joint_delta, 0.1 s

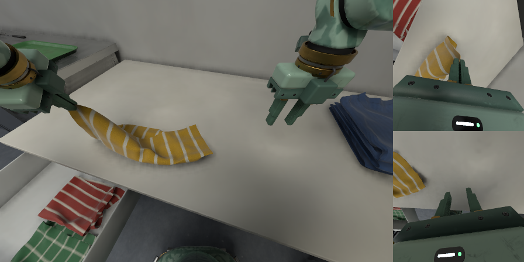R joints 139 49 -101 119 153 -113 -75, 446 -200 975, -2 0 -100, 1 -100 0, 36. L joints 136 71 -97 129 123 -115 11, 495 331 978, 42 14 -90, 89 10 43, 2. Torso joints 170. Base. Head 0 50. Camera 224 0 1196, 64 0 -77, 0 -100 0

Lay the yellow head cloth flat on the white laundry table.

R499488496489496506515500 L500500500499500500499501 B500500500 E499500
